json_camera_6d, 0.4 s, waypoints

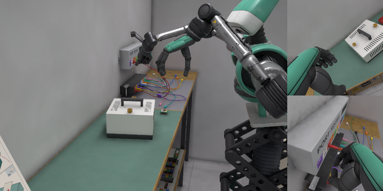R -39 -173 1710, -46 81 37, 25 -28 93, 0, tips 17 35 107, 18 57 108, 6 44 74, -10 40 66, -22 39 59. L 107 -81 1020, -1 95 30, 97 8 -22, 61, tips 15 -9 125, 21 -85 126, 4 -85 125, -12 -86 122, -27 -87 110. Base. Camera 538, 1 -95 -30
{"right": {"position": [-0.039, -0.173, 1.710], "rotation": [-0.854, -0.515, 0.072, 0.250, -0.285, 0.925], "gripper": 0.000, "thumb": [0.017, 0.035, 0.107], "index": [0.018, 0.057, 0.108], "middle": [0.006, 0.044, 0.074], "ring": [-0.010, 0.040, 0.066], "little": [-0.022, 0.039, 0.059]}, "left": {"position": [0.107, -0.081, 1.020], "rotation": [0.234, -0.293, 0.927, 0.972, 0.079, -0.220], "gripper": 0.061, "thumb": [0.015, -0.009, 0.125], "index": [0.021, -0.085, 0.126], "middle": [0.004, -0.085, 0.125], "ring": [-0.012, -0.086, 0.122], "little": [-0.027, -0.087, 0.110]}, "base": [0.000, 0.000, 0.000]}

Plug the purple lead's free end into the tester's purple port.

{"right": {"position": [-0.049, -0.173, 1.711], "rotation": [-0.849, -0.521, 0.092, 0.273, -0.283, 0.920], "gripper": 0.000, "thumb": [0.017, 0.035, 0.106], "index": [0.018, 0.055, 0.107], "middle": [0.006, 0.043, 0.075], "ring": [-0.010, 0.040, 0.067], "little": [-0.022, 0.039, 0.059]}, "left": {"position": [0.107, -0.081, 1.020], "rotation": [0.234, -0.293, 0.927, 0.972, 0.080, -0.220], "gripper": 0.061, "thumb": [0.015, -0.009, 0.125], "index": [0.021, -0.084, 0.126], "middle": [0.004, -0.084, 0.125], "ring": [-0.012, -0.086, 0.122], "little": [-0.027, -0.087, 0.109]}, "base": [0.000, 0.000, 0.000]}
